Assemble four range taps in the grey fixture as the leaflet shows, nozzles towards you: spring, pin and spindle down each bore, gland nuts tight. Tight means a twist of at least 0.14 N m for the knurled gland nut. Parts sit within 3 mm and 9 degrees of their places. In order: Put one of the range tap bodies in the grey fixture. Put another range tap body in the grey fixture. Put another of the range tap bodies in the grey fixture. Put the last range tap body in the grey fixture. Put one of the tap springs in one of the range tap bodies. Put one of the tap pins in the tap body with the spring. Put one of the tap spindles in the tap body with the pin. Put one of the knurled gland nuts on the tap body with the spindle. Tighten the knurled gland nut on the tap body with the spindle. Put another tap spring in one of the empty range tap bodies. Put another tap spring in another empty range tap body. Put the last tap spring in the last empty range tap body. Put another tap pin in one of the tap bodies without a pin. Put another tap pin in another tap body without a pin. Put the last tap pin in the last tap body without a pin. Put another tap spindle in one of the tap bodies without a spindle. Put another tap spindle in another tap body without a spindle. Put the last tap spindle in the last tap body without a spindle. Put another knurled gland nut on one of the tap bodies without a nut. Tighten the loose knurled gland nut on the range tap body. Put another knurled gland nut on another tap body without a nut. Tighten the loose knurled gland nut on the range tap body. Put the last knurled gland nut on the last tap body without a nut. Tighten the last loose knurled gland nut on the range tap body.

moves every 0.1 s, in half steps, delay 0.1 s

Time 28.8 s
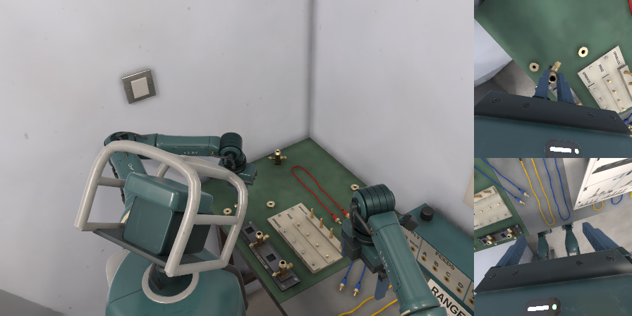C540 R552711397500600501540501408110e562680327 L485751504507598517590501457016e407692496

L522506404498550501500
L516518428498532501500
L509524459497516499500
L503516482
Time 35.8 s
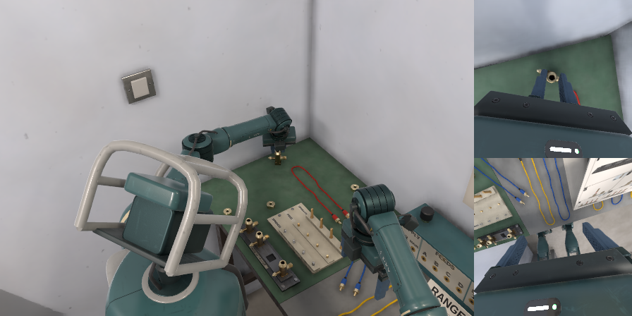C540 R552711397500600501540501408110e562680327 L518760568498590543600501503020e458702501

hold
hold
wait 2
L500476488500498500500
L498452471500496500500
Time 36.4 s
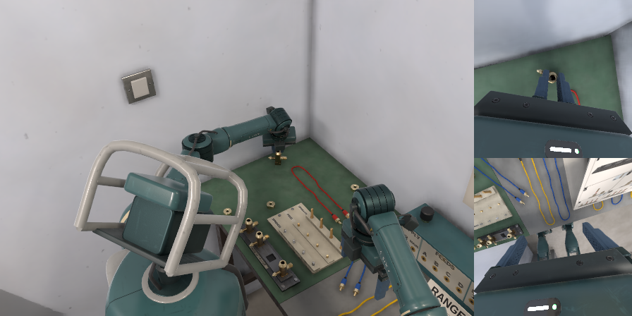C540 R552711397500600501540501408110e562680327 L518760568498590543600501503017e458702501

L494444442501492497500
L488456413499488498500
L486470398500486500500
L485478394498484501500
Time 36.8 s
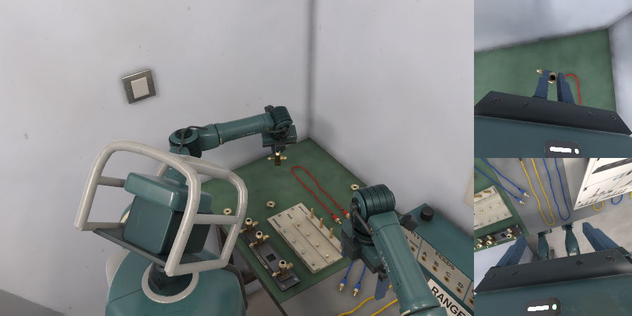C540 R552711397500600501540501408110e562680326 L516750554496590543600500509017e450698503

L486484391498480501500
L485486389498478501500
L483486390500478500500
L484486392500478500500
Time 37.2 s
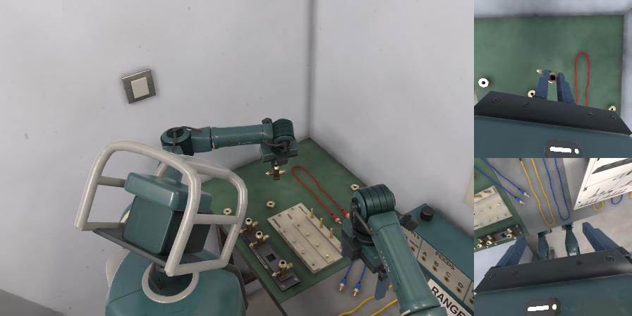C540 R552711397500600501540501408110e562680327 L513747531490590542597500522017e444697504

L483486390498476501500
L485488389498476501500
L484488387500476500500
L485486389500476500500e534490498
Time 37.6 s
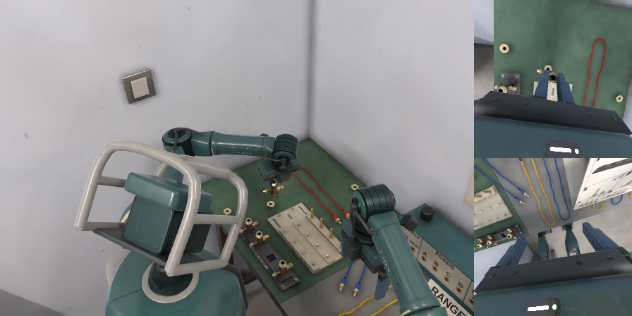C540 R552711397500600501540501408110e562680327 L510744508483590540592500538017e445697503

L487484388498478501500e541472498
Re500500500 L488484390498478501500e546464495
L485486389498478501500e552460489
L485490389500480500500e557452486
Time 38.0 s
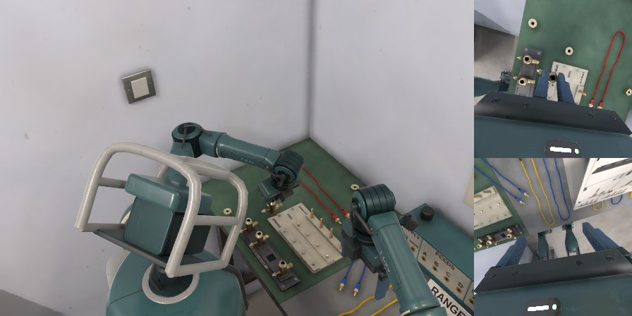C540 R552711397500600501540501408110e562680327 L507741485477590537585500552017e453693503

L486500391500482500500e563448480
L488512394498482501500e567452475
L490534416498484501500e560464474
L494552445498490501500e547476477
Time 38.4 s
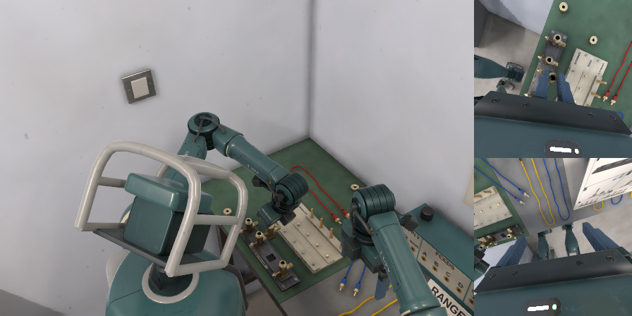C540 R552711397500600501540501408110e562680327 L504742463473590534578500563017e465684499

L496556474498494501500e529496486
L499544491499496498500
L501526497
L502508499
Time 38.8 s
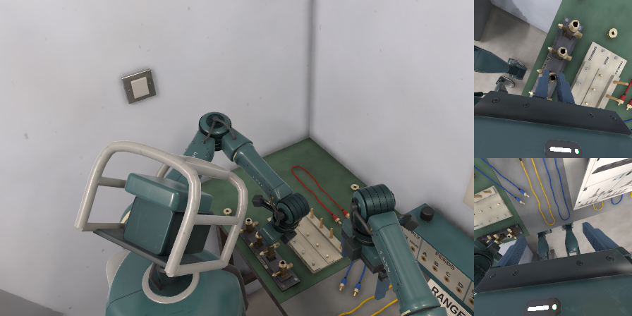C540 R552711397500600501540501408110e562680327 L504753458471590532575500566017e472682496

hold
hold
L500502500
L500506500
L500508500
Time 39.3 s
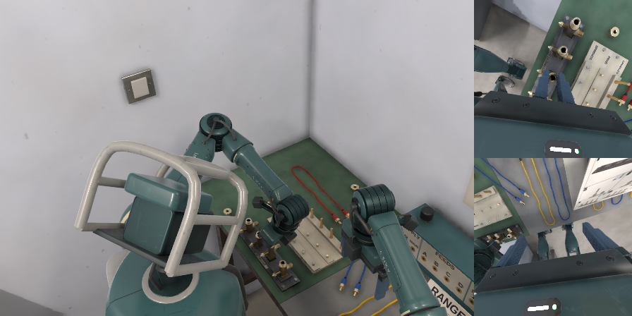C540 R552711397500600501540501408110e562680327 L504754458472590532575500566017e473683496

L500508500
L500510500
L502510499
L502508499
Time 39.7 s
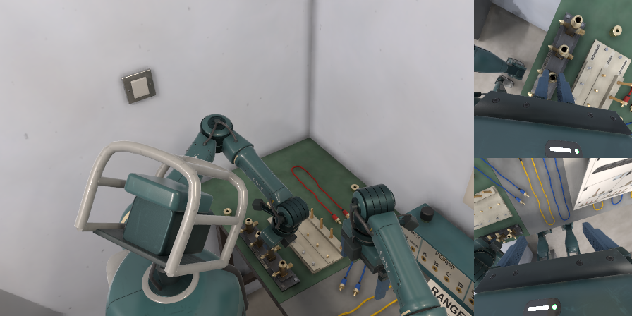C540 R552711397500600501540501408110e562680327 L504756458472590532575500566017e473684496

L500508500
L500510500
L500510500
L500508500
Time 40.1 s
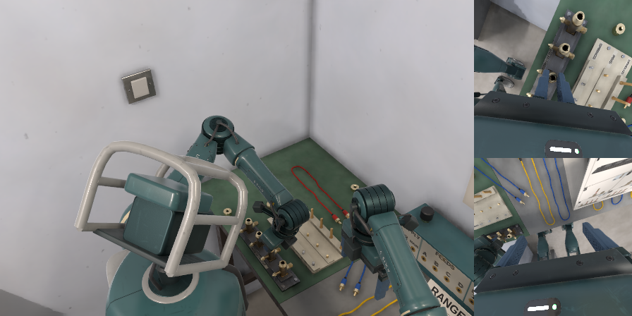C540 R552711397500600501540501408110e562680327 L504758458472590532575500566017e474685496

L500508500
L500510500
L500498500
hold
